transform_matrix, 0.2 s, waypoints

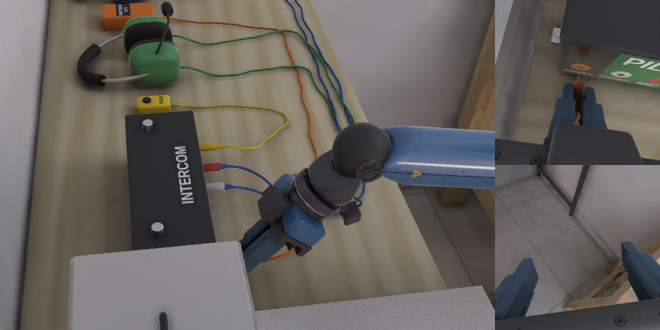R 468 -7 127, 61 43 -67, 76 -54 35, 94. L 160 771 52, 4 62 -78, 100 -7 0, 11. Base. Camera -428 942 772, 71 -20 -67, -23 -97 4
right matrix: 0.209 0.763 0.612 0.468 0.725 -0.541 0.427 -0.007 0.657 0.354 -0.666 0.127; gripper: 0.094
left matrix: 0.055 0.998 0.040 0.160 0.778 -0.068 0.625 0.771 0.626 -0.003 -0.780 0.052; gripper: 0.011
base: 0.000 0.000 0.000

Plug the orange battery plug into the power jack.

right matrix: 0.209 0.763 0.612 0.468 0.725 -0.540 0.427 -0.007 0.657 0.354 -0.666 0.127
left matrix: 0.053 0.998 0.042 0.159 0.783 -0.068 0.618 0.779 0.620 0.000 -0.785 0.052; gripper: 0.000
